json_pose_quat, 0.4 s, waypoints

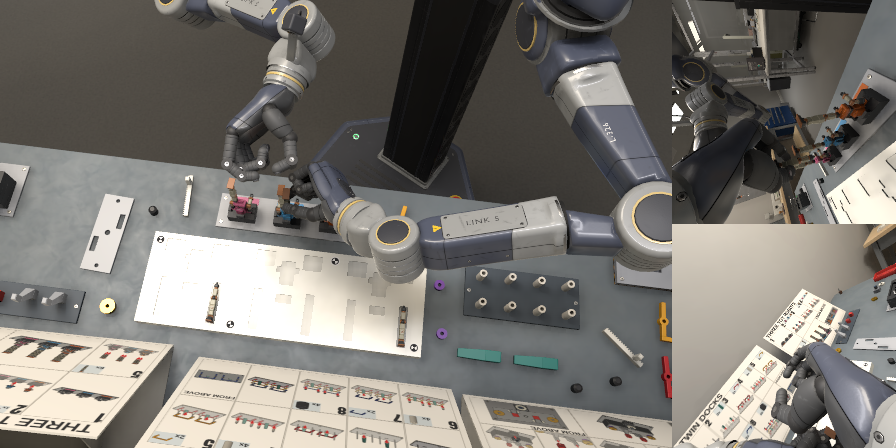R 476 10 271, 58 79 -17, 80 -60 -2, 8, tips 18 31 106, 18 63 108, 6 43 74, -10 41 66, -22 39 60. L 443 15 151, 42 -68 -60, 84 53 -1, 1, tips 15 -34 124, 16 -56 126, 7 -45 63, -10 -42 56, -22 -42 51. Base. Camera 705 274 1006, -30 -19 -93, -60 80 2
{"right": {"position": [0.476, 0.010, 0.271], "rotation": [0.297, -0.687, -0.338, -0.570], "gripper": 0.008, "thumb": [0.018, 0.031, 0.106], "index": [0.018, 0.063, 0.108], "middle": [0.006, 0.043, 0.074], "ring": [-0.010, 0.041, 0.066], "little": [-0.022, 0.039, 0.060]}, "left": {"position": [0.443, 0.015, 0.151], "rotation": [0.389, 0.430, 0.785, -0.219], "gripper": 0.001, "thumb": [0.015, -0.034, 0.124], "index": [0.016, -0.056, 0.126], "middle": [0.007, -0.045, 0.063], "ring": [-0.010, -0.042, 0.056], "little": [-0.022, -0.042, 0.051]}, "base": [0.000, 0.000, 0.000]}

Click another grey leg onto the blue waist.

{"right": {"position": [0.477, 0.011, 0.271], "thumb": [0.018, 0.030, 0.106], "ring": [-0.010, 0.041, 0.065], "little": [-0.021, 0.039, 0.060]}, "left": {"position": [0.423, 0.002, 0.125], "rotation": [0.382, 0.440, 0.782, -0.220], "gripper": 0.000, "thumb": [0.016, -0.047, 0.120], "index": [0.018, -0.043, 0.121], "ring": [-0.010, -0.041, 0.057], "little": [-0.021, -0.041, 0.052]}}
